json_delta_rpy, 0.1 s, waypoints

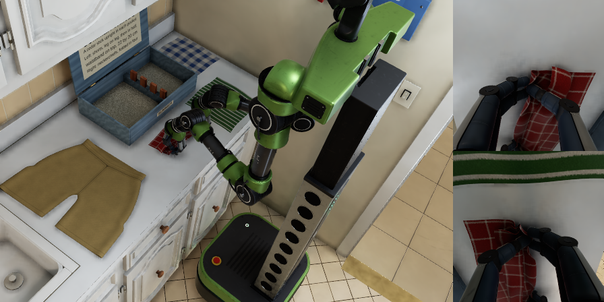R 469 -10 15, -3 0 -100, -100 -4 2, 0, tips 0 -5 142, 12 6 144, -12 6 145. L 464 160 14, -2 0 -100, 99 12 -2, 0, tips 0 5 142, 12 -6 144, -12 -6 144. Base. Camera -259 1169 1539, 28 -58 -77, -79 -59 15

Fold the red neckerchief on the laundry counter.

{"right": {"position": {"x": 0.2, "y": 0.0, "z": -2.4}, "rotation": {"roll": -0.1, "pitch": 0.1, "yaw": 0.0}, "thumb": {"thumb_x": 0.0, "thumb_y": 22.3, "thumb_z": -13.9}, "index": {"index_x": 0.0, "index_y": -18.8, "index_z": -9.8}, "middle": {"middle_x": 0.0, "middle_y": -19.8, "middle_z": -10.9}}, "left": {"position": {"x": 0.2, "y": 0.0, "z": -3.0}, "rotation": {"roll": 0.2, "pitch": 0.7, "yaw": -0.1}, "thumb": {"thumb_x": 0.0, "thumb_y": -21.6, "thumb_z": -13.8}, "index": {"index_x": 0.0, "index_y": 18.9, "index_z": -9.9}, "middle": {"middle_x": 0.0, "middle_y": 19.5, "middle_z": -9.7}}}
